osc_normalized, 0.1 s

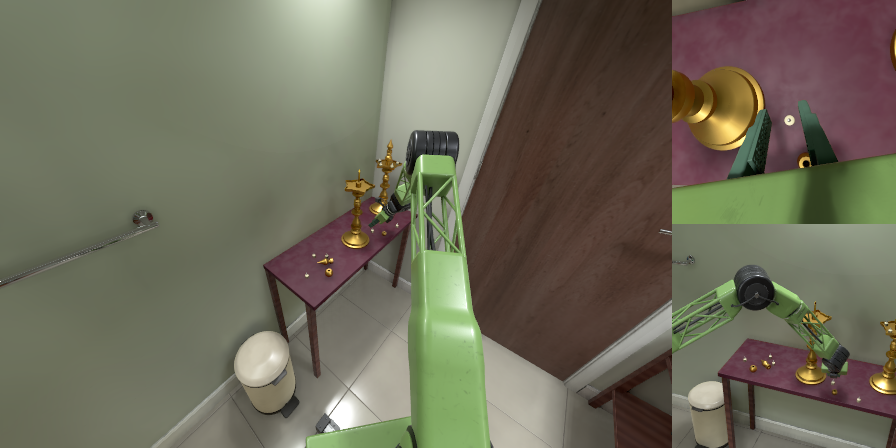R 1041 -169 752, 39 45 -80, 75 -66 0, 36. Base. Head -9 35. Camera 26 182 1504, 81 -12 -58, -15 -99 0

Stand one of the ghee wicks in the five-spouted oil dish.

[-0.001, 0.000, -0.063, 0.000, 0.000, 0.000, 0.55, 0.000, 0.000, 0.000, 0.000, 0.000]
